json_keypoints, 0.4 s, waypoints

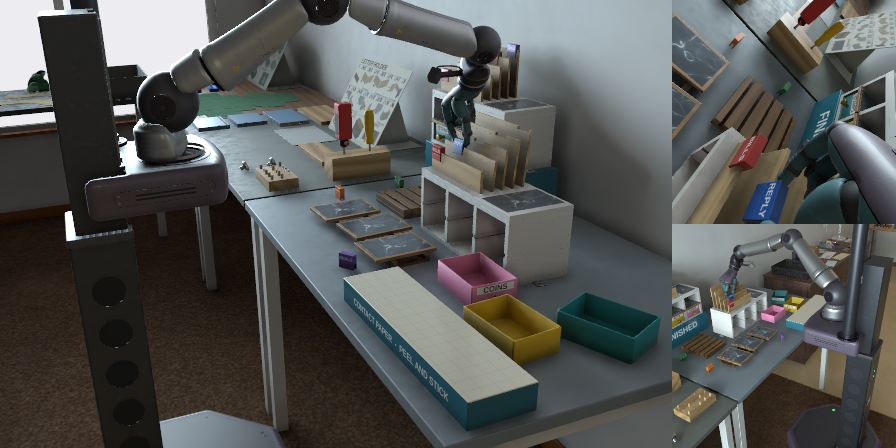R 696 -11 239, 16 -7 -98, 0 100 -7, 21, tips 15 21 124, 15 70 125, 7 45 63, -10 42 56, -22 42 51. Base. Camera -104 -1332 630, 33 87 -36, 93 -36 -3
{"arm": {"points": [677.0, -2.6, 356.9, 696.0, -31.6, 240.2, 696.0, 9.4, 237.2], "thumb": [15.2, 21.3, 124.3], "index": [15.3, 69.8, 125.2], "middle": [6.7, 45.0, 62.6], "ring": [-9.9, 42.0, 56.3], "little": [-21.6, 41.7, 50.7]}, "base": [0.0, 0.0, 0.000]}

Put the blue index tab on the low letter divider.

{"arm": {"points": [663.7, -13.1, 352.8, 689.4, -26.2, 235.6, 689.5, -0.2, 235.6], "thumb": [16.1, 30.3, 122.1], "index": [16.3, 61.4, 123.5], "middle": [6.7, 45.0, 62.5], "ring": [-10.5, 41.5, 56.9], "little": [-21.2, 41.7, 50.5]}, "base": [0.0, 0.1, 0.000]}
